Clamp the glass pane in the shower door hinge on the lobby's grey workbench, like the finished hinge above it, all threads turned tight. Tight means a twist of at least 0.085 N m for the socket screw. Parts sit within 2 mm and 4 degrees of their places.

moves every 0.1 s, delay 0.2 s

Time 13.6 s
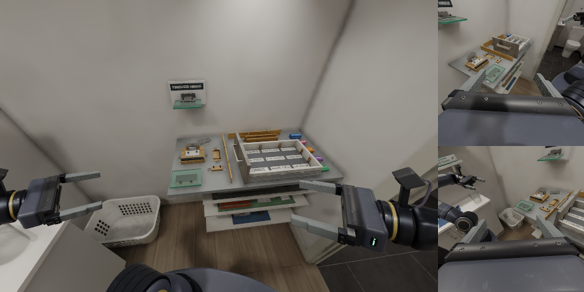C539 R543575298418533547554515583110e577552193 L414586312578532554556502417110e413554218 E510539

hold
B502502504
B506506513
R500500501 L500500501 B511513527
B516519540
B521525552
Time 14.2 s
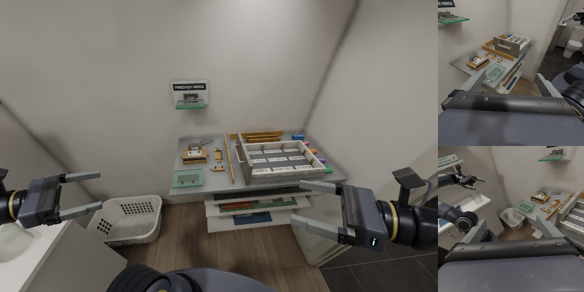C539 R543575298418533548554515583110e577552194 L414586313578532554556503417110e412554219 E510539

B525530561
B528534569
B529537575
B530538577
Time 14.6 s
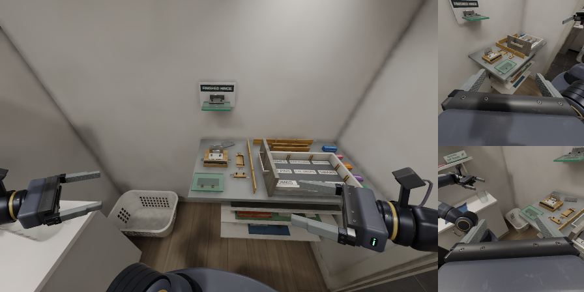C539 R543575298418533547554515583110e578552189 L414586312578532554556502417110e414554219 E510539

B530539579
B530538577
B528535573
B525531565
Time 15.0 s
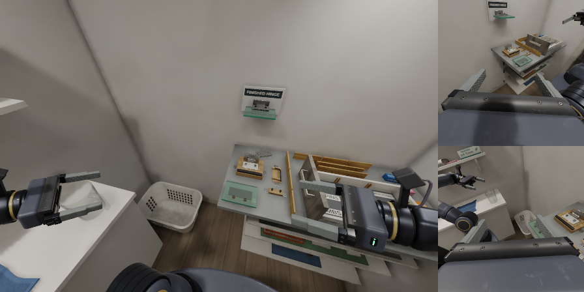C539 R543575298418533547554515583110e578552189 L414586312578532554556502417110e414554218 E510539

B522526555
B518521543
B513515532
B507508517
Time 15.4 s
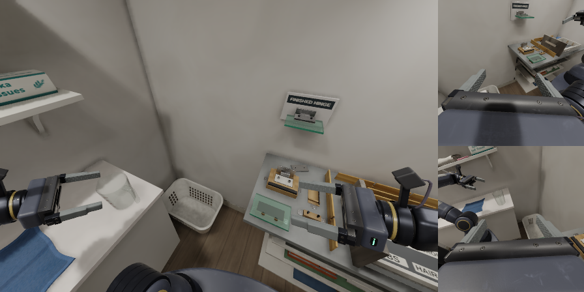C539 R543575298418533547554515583110e578552193 L414586312578532554556502417110e413554218 E510539

hold
hold
hold
hold
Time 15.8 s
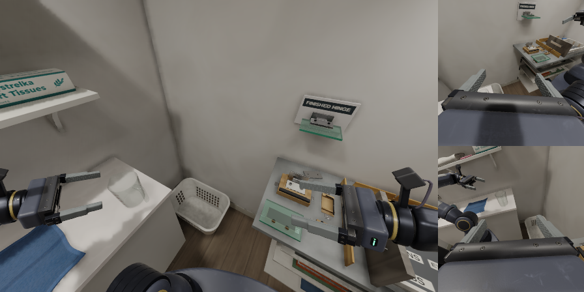C539 R543575298418533547554515583110e578552193 L414586312578532554556502417110e413554218 E510539

hold
E493502
E471507
E438514
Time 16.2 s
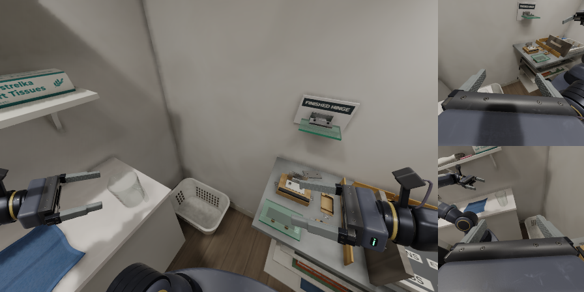C539 R543575298418533547554515583110e578552194 L413586312578532554557502418110e413554218 E510539

E406521
E385526
E382527
E399523
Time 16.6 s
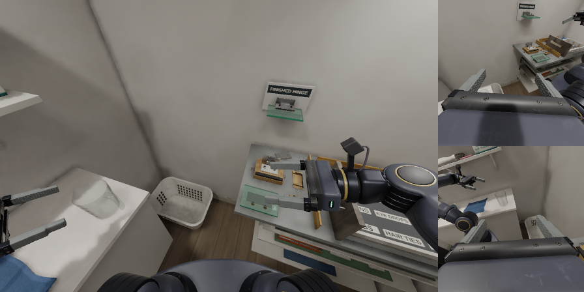C543 R519574309408533519525515596110e585551221 L392585282557532576580502439110e421553193 E492543

E432515
hold
hold
hold
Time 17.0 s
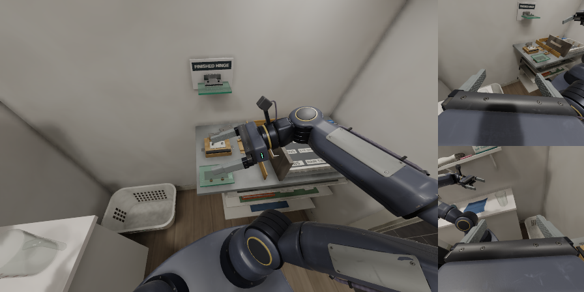C548 R490572313407533485490515598110e582549254 L380583242526532591596502471110e439551169 E471548

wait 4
R500500501
R499500502501500500500
R497500503503500501500
R495500504505499501500e497497502
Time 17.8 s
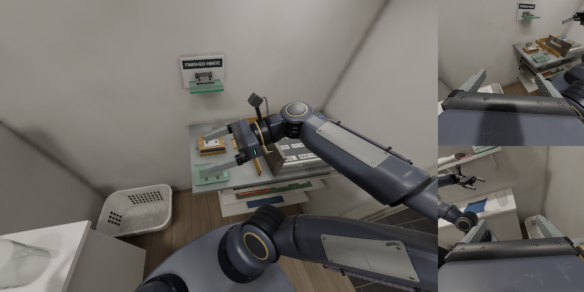C548 R489572313407533484489515598110e582549255 L380583241525532591596502472110e440551168 E471548

R493500506506499501500e494494503
R491500509508500501500e493493505
R490500510510500502500e494493506
R489500511511499502500e492492507
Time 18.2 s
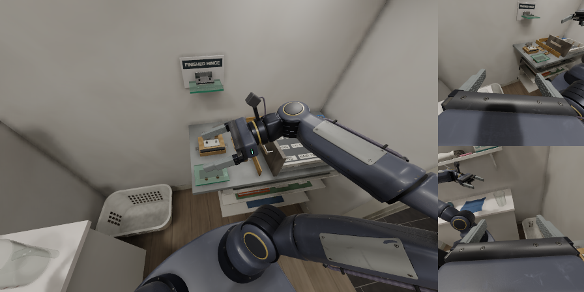C548 R486572315407533486488507599110e580547256 L380583241525532591596502472110e440551168 E471548

R487501512513499502500e490491509
R485502514514499502500e490491510
R484503515516499501500e489491512
R483504517517499501500e488490513
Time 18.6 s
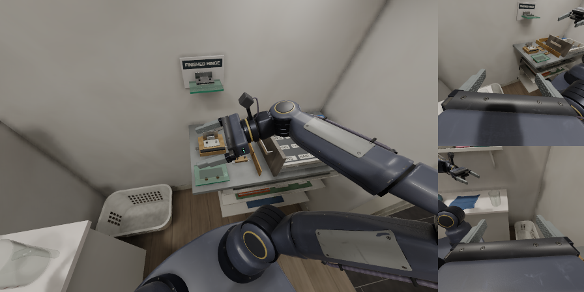C548 R481572319406532491486489599110e577543260 L380583241525532591596502472110e440551168 E471548

R482504518519499501500e487490514
R481507520520499501500e486490516
R481508521520498501500e486490518
R481510522521498500500e485490520
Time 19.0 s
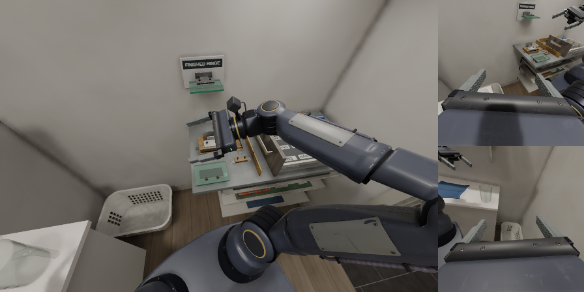C548 R473574327405532498485461591110e571539266 L380583241525532591596502472110e440551168 E471548

R481512522522499499500e485491520
R481514523523499498500e485492522
R481517524523499497500e485493524
R482519525523499496500e485495525
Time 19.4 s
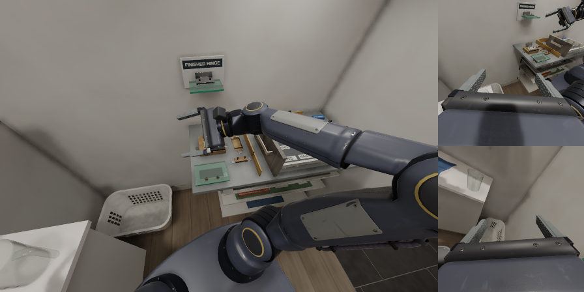C548 R465579335406533505483438577110e565535274 L380583241525532591596502472110e440551168 E471548

R483521524524499495500e485496527
R484524524524498493500e486497528
R486527523524498492500
R488529522523497491500
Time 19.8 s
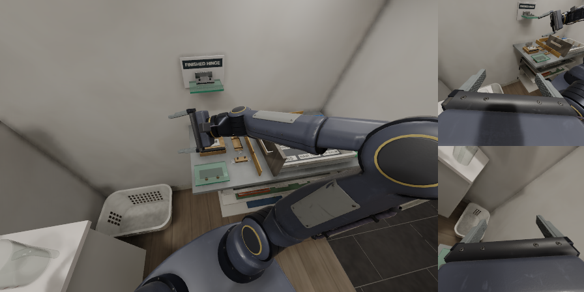C548 R457587345408535514477417551110e558533286 L380583241525532591596502472110e440551168 E471548

R489530520522496490500
R490533519522496488500e489505532
R492535517521496487500e491507532
R495536514519495487500e492509531
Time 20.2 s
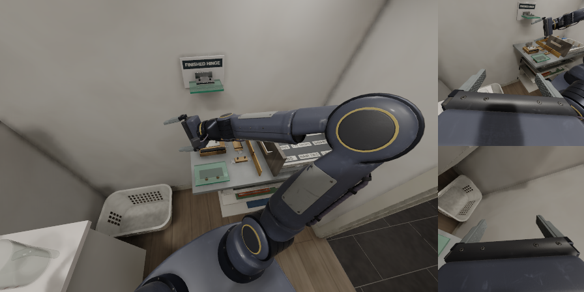C548 R452599354412541522463410521110e553534299 L380583241525532591596502472110e440551168 E471548

R496537511518493486500e492510531
R498538509517492485500e494512530
R500539506516491484500e495514531
R501538503514490484500e496515530
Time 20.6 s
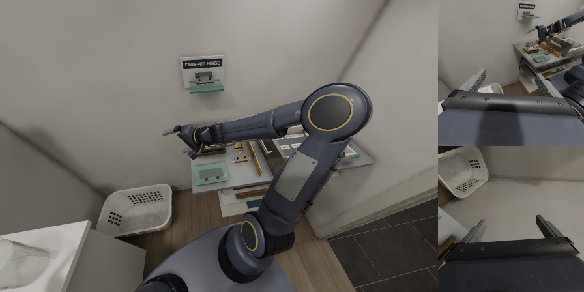C548 R449615360419551528445416493110e550539312 L380583241525532591596502472110e440551168 E471548

R503538500513489484500e497516529
R507538501510491482500e500518527
R514531504506497481500e504517522
R521521507501504482500e507512514
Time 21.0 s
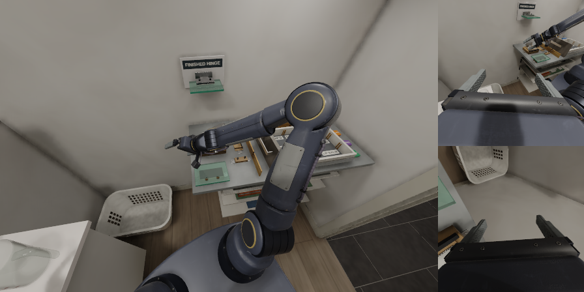C548 R450631361428563528431435469110e549545324 L380583241525532591596502472110e440551168 E471548

R527515505497507482500e509510509
R528511500495507483500e509508506
R528509495494507483500e509508506
R528507492493506484500e509508505
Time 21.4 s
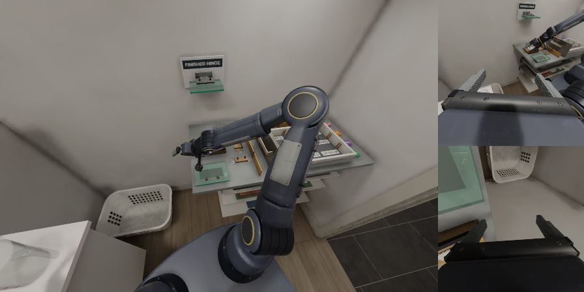C548 R459640363448580531415455473110e552550328 L380583241525532591596502472110e440551168 E471548

R528504489492504485500e509507504
R527502486491502485500e509507504
R525500484491501486500e508507504
R524499483492500488500e508507504
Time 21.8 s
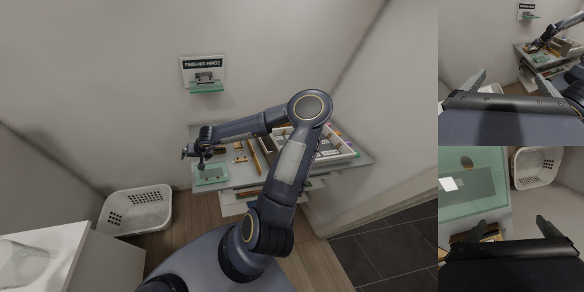C548 R470643360470592525405474483110e556553330 L380583241525532591596502472110e440551168 E471548

R522497484492499489500e508506503
R521496484492499490500e506505503
R518496485492499492500e505505502
R516495486493499493500e505504502
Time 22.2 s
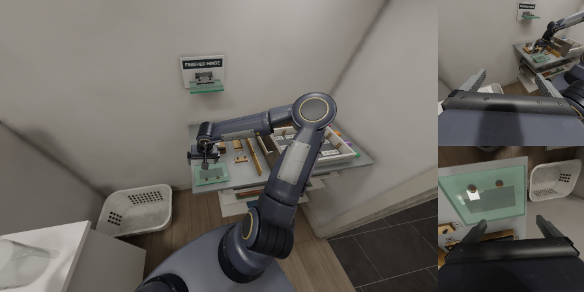C548 R479642353486598514402488484110e559555331 L380583241525532591596502472110e440551168 E471548

R514495488494498494500e504504501
R511495490495498495500e503503501
R509496492496499496500e502503501
R507497494497499497500e501502501
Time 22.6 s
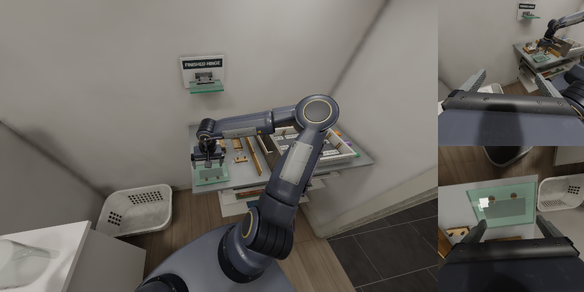C548 R486640347497600503402497483110e561557332 L380583241525532591596502472110e440551168 E471548

R505498496498499498500e501502501
hold
hold
R500500499
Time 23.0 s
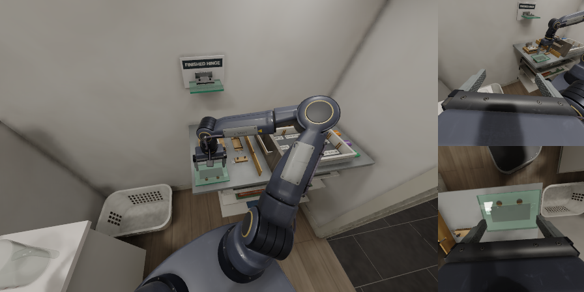C548 R488639345500600500402500482110e562558332 L380583241525532591596502472110e440551168 E471548

R500505500
R501511500
R501519501
R501524501
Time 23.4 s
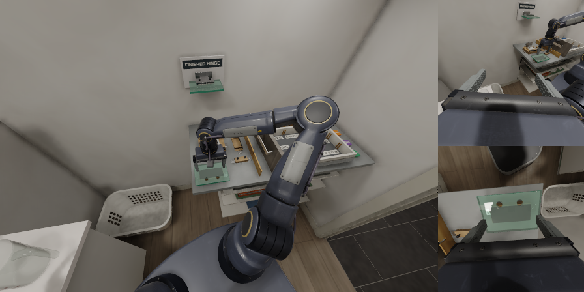C548 R488641346500600500402500482110e561558333 L380583241525532591596502472110e440551168 E471548

R501522501
R501516501500501499500
R501510500
R500506500500503500500
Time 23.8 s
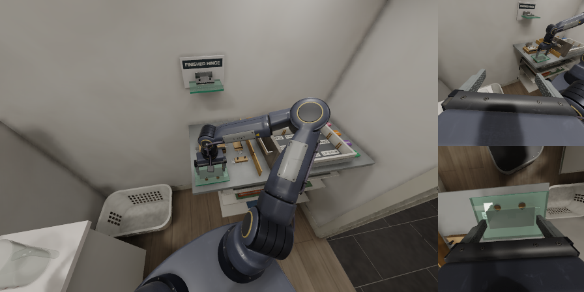C548 R488650346500600500402500482110e560562337 L380583241525532591596502472110e440551168 E471548

R500506500500511500500
R501506500500520500500
R501506500500531500500
R501506498500540500500
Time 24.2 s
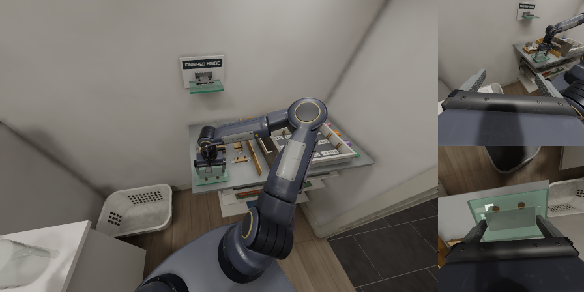C548 R488650347500600500400500496110e559561337 L380583241525532591596502472110e440551168 E471548

R501506499500544500500
R502506500500544500500
R501506500500544500500
R502506500500545500500
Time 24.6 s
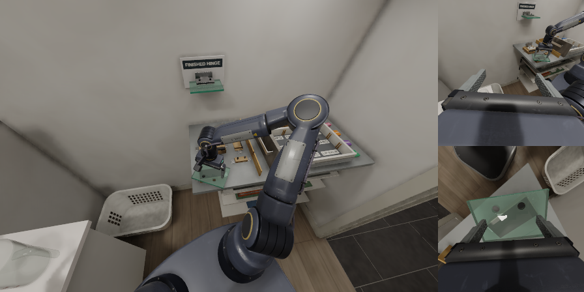C548 R488650346500600500419500558110e556557334 L380583241525532591596502472110e440551168 E471548

R502506500500544500500
R503506500500544500500
R502506500500544500500
R502506500500545500500
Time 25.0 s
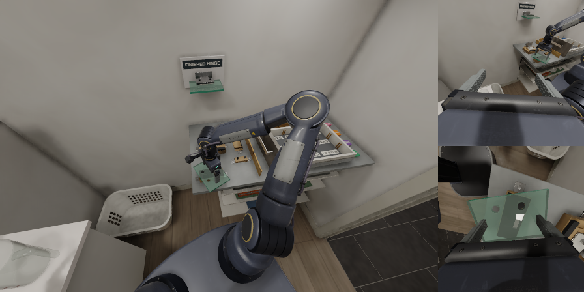C548 R488650346500600500461500592110e554553331 L380583241525532591596502472110e440551168 E471548

R501506500500545500500e494496499
R502506500500545500500e494497499
R502506499500543500500
R502506500500542500500
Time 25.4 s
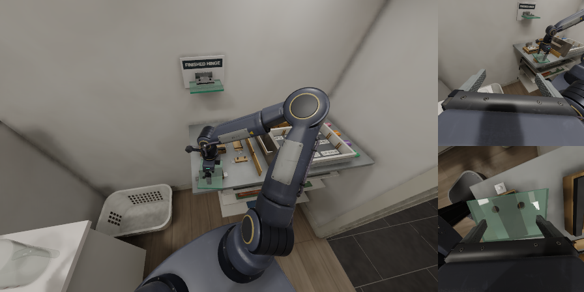C548 R488651346500600500530500595110e551550329 L380583241525532591596502472110e440551168 E471548

R501506500500543499500
R502506500500544499500
R502506500500544500500
R503506499500542500500
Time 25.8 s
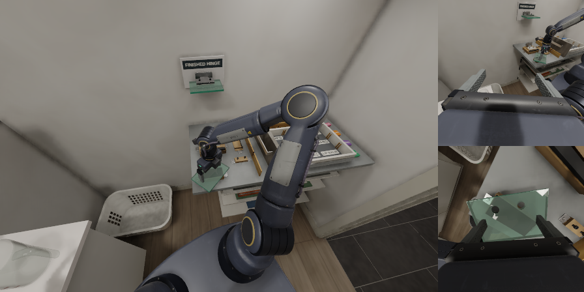C548 R488651346500600500575500567110e549547326 L380583241525532591596502472110e440551168 E471548

R502506499500534500500
R502506499500526499500
R501506500500515500500
hold
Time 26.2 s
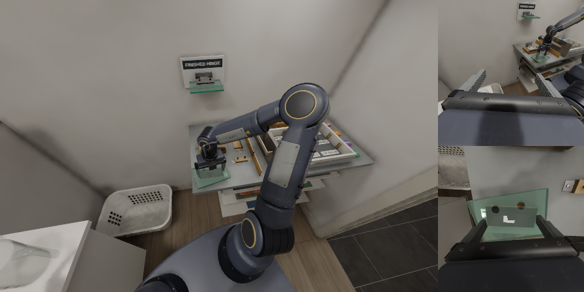C548 R488651346500600500597500523110e546545324 L380583241525532591596502472110e440551168 E471548

hold
R502504499
R502501499
R502493499
R502484500
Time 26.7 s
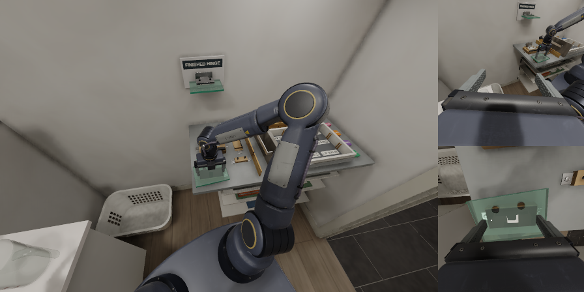C548 R488650346500600500598500519110e547545324 L380583241525532591596502472110e440551168 E471548

R503474503501499500500
R505471508502496501500
R509475516503491503500
R514482524505487504500
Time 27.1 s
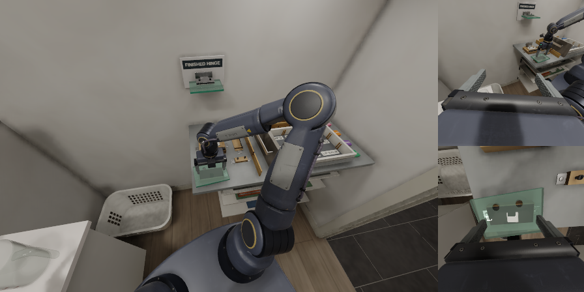C548 R489643347500600501598500520110e549542318 L380583241525532591596502472110e440551168 E471548

R517487529506484505500
R518490530506483505500
R517491530507483505500
R517490530507483505500
